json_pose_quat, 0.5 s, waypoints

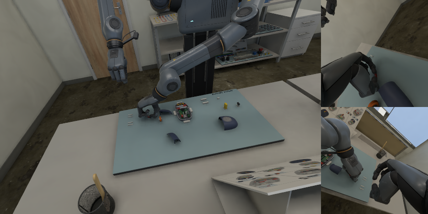R 401 -399 936, 0 0 -100, 100 0 0, 2, tips 17 33 108, 25 59 109, 6 44 75, -13 40 67. L 465 -323 767, 18 -12 -98, 18 98 -8, 1, tips 17 -32 107, 25 -56 108, 6 -44 73, -13 -40 66. Base. Camera 992 -180 1259, -77 -11 -63, -3 99 -14
{"right": {"position": [0.401, -0.399, 0.936], "rotation": [0.002, -0.708, -0.706, -0.001], "gripper": 0.002, "thumb": [0.017, 0.033, 0.108], "index": [0.025, 0.059, 0.109], "middle": [0.006, 0.044, 0.075], "ring": [-0.013, 0.040, 0.067]}, "left": {"position": [0.465, -0.323, 0.767], "rotation": [0.094, 0.085, 0.991, -0.050], "gripper": 0.001, "thumb": [0.017, -0.032, 0.107], "index": [0.025, -0.056, 0.108], "middle": [0.006, -0.044, 0.073], "ring": [-0.013, -0.040, 0.066]}, "base": [0.000, 0.000, 0.000]}

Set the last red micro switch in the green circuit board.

{"right": {"gripper": 0.003, "index": [0.025, 0.060, 0.109], "middle": [0.006, 0.044, 0.074], "ring": [-0.013, 0.040, 0.066]}, "left": {"position": [0.465, -0.318, 0.784], "rotation": [0.093, 0.105, 0.989, -0.052], "gripper": 0.000, "thumb": [0.018, -0.036, 0.106], "index": [0.025, -0.053, 0.107], "middle": [0.006, -0.044, 0.068], "ring": [-0.013, -0.040, 0.060]}}
